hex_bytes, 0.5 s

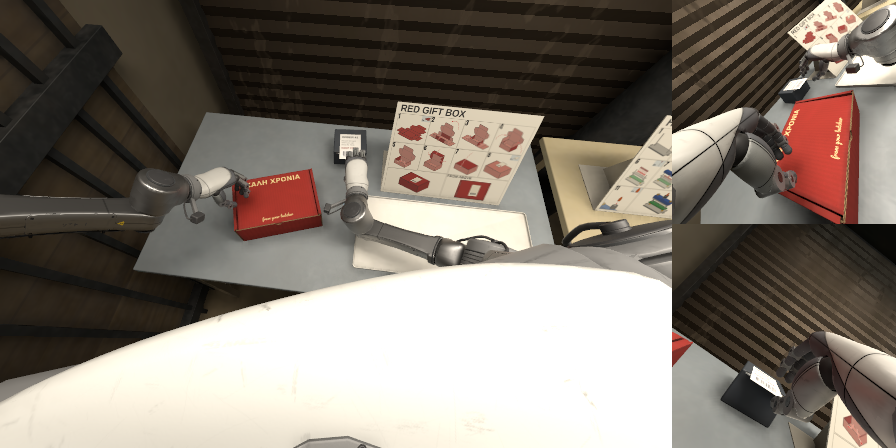R 53 701 542, 3 68 73, 3 -73 68, 29, tips 15 28 134, 25 74 135, 6 74 135, -12 74 131. L -283 648 380, 8 99 8, -57 11 -81, 25, tips 15 -30 134, 25 -71 135, 7 -72 135, -11 -72 131. Base. Head -14 65. Camera 806, 0 91 42, 100 0 0

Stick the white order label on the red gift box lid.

7FE7E58198057F9801B6F80080080080080080080080080080080080067879F7AF72B897C7CC0C8047FA80B7FE7F78037F97F9809800800800800800800800800
